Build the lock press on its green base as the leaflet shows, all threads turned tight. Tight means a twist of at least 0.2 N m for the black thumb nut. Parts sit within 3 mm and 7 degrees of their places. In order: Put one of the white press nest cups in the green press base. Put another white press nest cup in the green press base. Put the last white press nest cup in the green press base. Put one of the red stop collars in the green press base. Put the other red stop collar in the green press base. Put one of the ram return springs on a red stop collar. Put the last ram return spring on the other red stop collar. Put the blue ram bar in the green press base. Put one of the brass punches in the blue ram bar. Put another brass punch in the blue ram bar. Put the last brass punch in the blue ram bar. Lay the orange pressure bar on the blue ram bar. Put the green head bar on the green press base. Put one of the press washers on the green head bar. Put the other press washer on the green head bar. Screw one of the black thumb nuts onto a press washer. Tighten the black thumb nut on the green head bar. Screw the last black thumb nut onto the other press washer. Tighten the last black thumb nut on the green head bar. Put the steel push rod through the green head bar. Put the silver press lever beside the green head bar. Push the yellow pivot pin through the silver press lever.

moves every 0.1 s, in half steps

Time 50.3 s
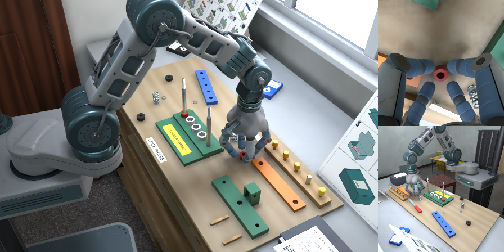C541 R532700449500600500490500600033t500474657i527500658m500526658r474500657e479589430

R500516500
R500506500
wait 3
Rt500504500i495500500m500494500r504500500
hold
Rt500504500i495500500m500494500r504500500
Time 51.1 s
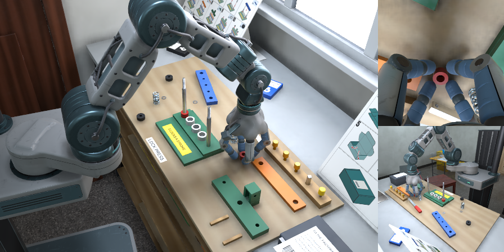C541 R532702449500600500490500600027t500477657i524500658m500523658r476500657e480590430

Rt500504500i495500500m500494500r504500500
Rt500504500i495500500m500494500r504500500
Rt500499500i495500500m500499499r504500500
Rt500501499i498500499m500497498r501500499
Rt500505498i493500497m500491496r507500497
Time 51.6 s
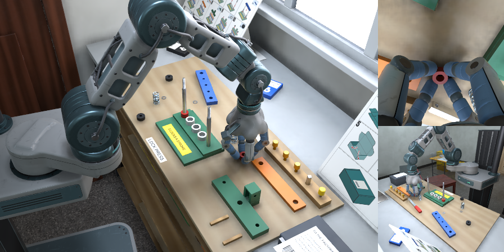C541 R532702449500600500490500600022t500478657i519500658m500519658r479500658e480590430

Rt500510496i488500493m500485493r512500494
Rt500511495i485500492m500483492r515500492
R500490500
R500472500i487500493
R500444500t500509496r514500493
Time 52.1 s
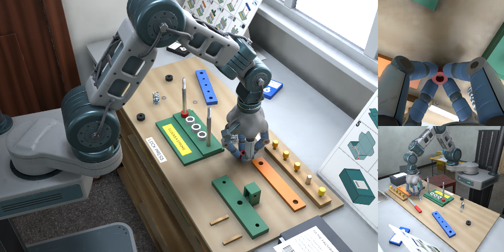C541 R532699449500600500490500600017t500481657i517500657m500517657r481500656e479589430

R499416501
R492394503500502500500
R478384507500504500500
R459384512500506500500
R441392520499510501500e427472479
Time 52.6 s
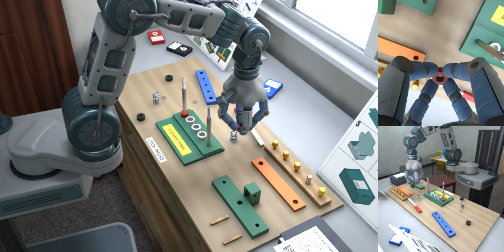C541 R527673450501600500493500600017t500481657i517500657m500517657r481500656e464580426

R426404525500512503500
R419414526500514503500
R425442526500512503500
R441484520499510501500
R465518511
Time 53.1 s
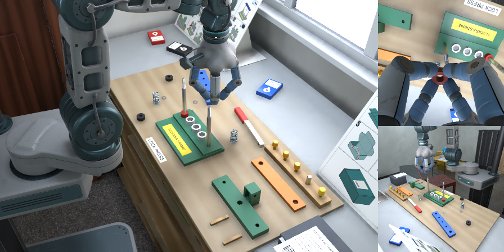C541 R509656456501600500504500600017t500481657i517500657m500517657r481500656e447576421

R486528503500502503500
R496522502
R500512500
hold
hold
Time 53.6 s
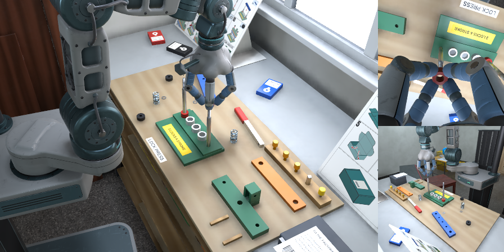C541 R507660457500600500505500600017t500481657i517500657m500517657r481500656e447576422

R500506500
R499514501
R499524501
R499532501
R500542500
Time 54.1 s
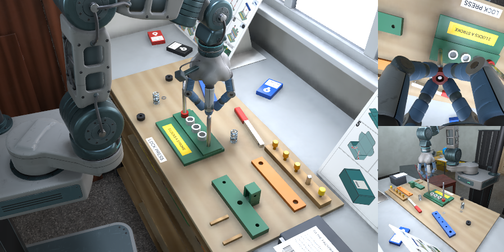C541 R507666457499600500505500600017t500481657i517500657m500517657r481500656e449576422

R500548500
R500552500
R500552500
R500550500
R499550499
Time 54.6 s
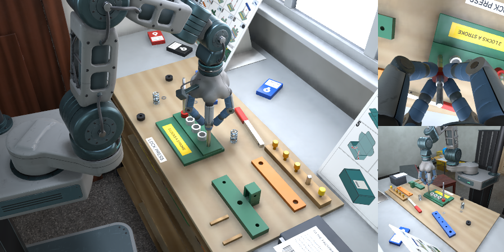C541 R507679457499600500505500600017t500481657i517500657m500517657r481500656e454577425

R499548499i488499494m499485492r514499494
R500544500i488499494m499485492r514499494
R500532500i488499494m499485493r514499494
R500520500i488499494m499485492r514499493
R500508500i488499494m499485492r514499493
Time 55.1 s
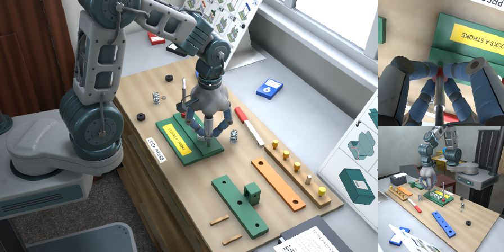C541 R507688457499600500505500600017t500481657i517500657m500517657r481500657e458579428

Ri488499494m499485492r514499493
R500500500i488499494m498485492r514499493
Ri488499494m498485492r514499493
Ri488499494m498485492r514499493
Rt500505498i494499497m499492497r507499497
Rt500501500i500500501m500500501r499500500
Rt500498500i502500500m500502500r498500500
Rt500496500i504500500m500504499r496500500
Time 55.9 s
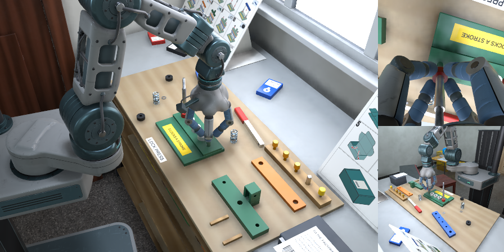C541 R507688457500600500505500600021t500479657i519500657m500519658r479500657e458579428

Ri503500499
Ri504500500m500503500
Ri503500500m500504500
Rt500499500i503500500r499500500
Ri502500500
hold
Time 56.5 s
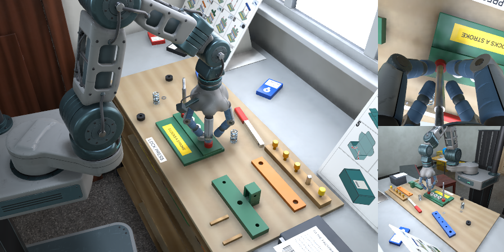C541 R507688457500600500505500600029t500476657i524500657m500524657r476500657e458579428

R500490500
R500476500
R500452500
R500426500
R504406501
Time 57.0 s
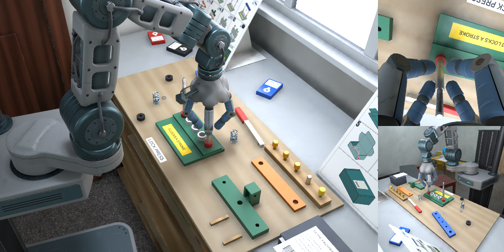C541 R507679457500600500505500600030t500475657i525500657m500525657r476500657e454577425

R512396505500498500500
R532408516500492500500
R559436530500486500500
R572488536499484501500
R568548532499484501500
